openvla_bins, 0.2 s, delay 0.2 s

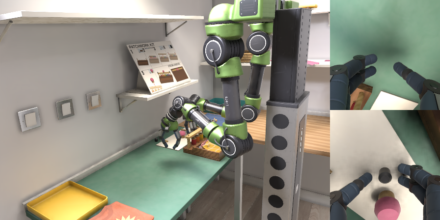R 167 152 1761, 8 97 24, 39 19 -90, 42, tips 0 -30 145, 12 29 147, -12 29 147. L 29 183 1376, 5 96 28, -96 -3 28, 27, tips 0 23 146, 12 -21 147, -12 -22 147. Base. Camera 670, -6 -96 -28

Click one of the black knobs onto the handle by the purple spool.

128 128 128 128 128 128 56 128 131 128 128 125 128 128 125 128 128 128 128 128 128 128 54 128 128 128 128 128 128 128 128 128 128 128 128
